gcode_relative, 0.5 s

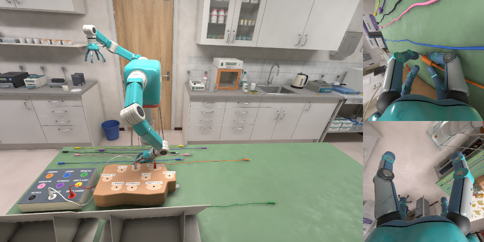R 398 -125 1396, -1 0 -100, 0 100 0, 126, tips 0 -73 123, 72 0 123, 0 72 123, -72 0 123. L 14 501 871, 75 -15 -64, -58 -61 -54, 29, tips 0 21 122, 21 0 123, 0 -22 123, -21 0 122. Base. Camera -155 1350 1625, -10 -88 -47, -99 9 5

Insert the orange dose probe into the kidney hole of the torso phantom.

T2 G91 G1 X-2.3 Y0.8 Z-5.1 A0.0 B0.0 C0.0 S20.1
T2 M100 (thumb) 0.0 0.4 0.2
T2 M100 (index) -6.0 0.0 0.0
T2 M100 (middle) 0.0 7.5 0.2
T2 M100 (ring) -0.6 0.0 0.2
